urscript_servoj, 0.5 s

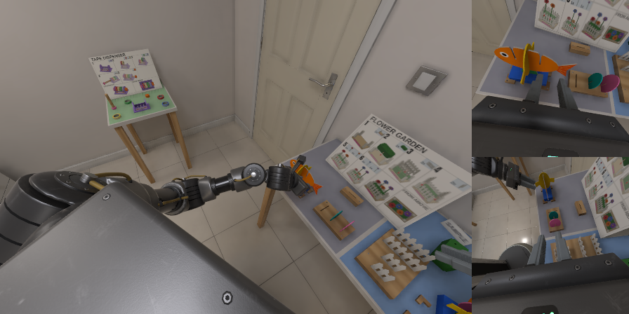R joints 39 76 -43 118 -47 10 -114, 473 -328 273, 37 66 -66, 87 -49 0, 20. L joints 30 14 -46 98 -25 -58 -129, 600 22 135, 66 -37 -65, -49 -87 0, 30. Torso joints 808. Camera 116 42 742, 56 36 -75, 54 -84 0
servoj([0.6761, 1.3340, -0.7530, 2.0670, -0.8240, 0.1668, -1.9874]) # right
rq_move(209) # right
servoj([0.5186, 0.2528, -0.7951, 1.7066, -0.4414, -1.0116, -2.2553]) # left
rq_move(185) # left
set_torso([0.808])

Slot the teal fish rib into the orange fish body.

servoj([0.6754, 1.3345, -0.7531, 2.0657, -0.8231, 0.1680, -1.9887]) # right
servoj([0.5681, 0.1100, -1.1893, 1.6182, 0.0282, -1.0797, -2.3692]) # left
